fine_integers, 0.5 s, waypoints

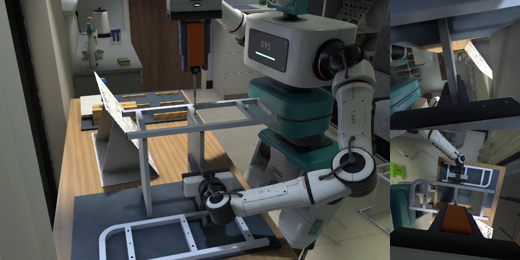R 414 69 418, 0 3 -100, 99 -17 -1, 42. L 410 56 136, -18 -98 -3, 98 -18 0, 12. Base. Camera 797 914 675, -37 -82 -43, -91 41 0
41415,6900,41762,-23850,-20061,-269,4186,40957,5634,13626,13618,11436,-13246,1186,0,0,0

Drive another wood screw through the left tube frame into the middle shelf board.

41315,6858,40867,-23853,-20061,-285,3175,40914,5652,13759,13647,11343,-13182,0,-9,-1,0
